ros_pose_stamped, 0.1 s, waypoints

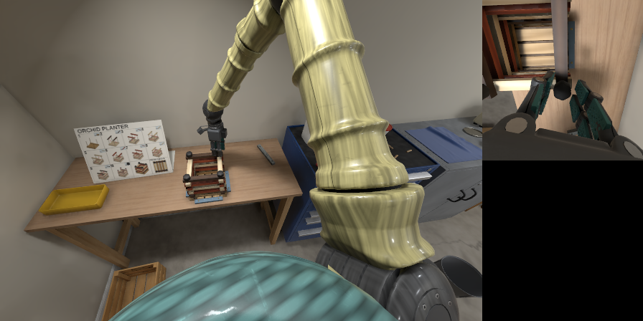R 759 -232 178, 0 0 -100, 79 -61 0, 41. Base. Head -27 46. Camera 122 -37 780, 62 -32 -72, -45 -89 0
pose: {position: {x: 0.7594, y: -0.2325, z: 0.1780}, orientation: {x: 0.898, y: 0.439, z: 0.000, w: 0.000}}
gripper: {position: 0.0405}
base: {forward: 0.0000, left: 0.0000, turn_left: 0.000}
head: {pan: -0.472, tilt: 0.803}

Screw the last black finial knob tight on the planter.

pose: {position: {x: 0.7594, y: -0.2324, z: 0.1770}, orientation: {x: 0.899, y: 0.438, z: -0.001, w: 0.000}}
gripper: {position: 0.0485}
base: {forward: 0.0002, left: 0.0001, turn_left: 0.000}
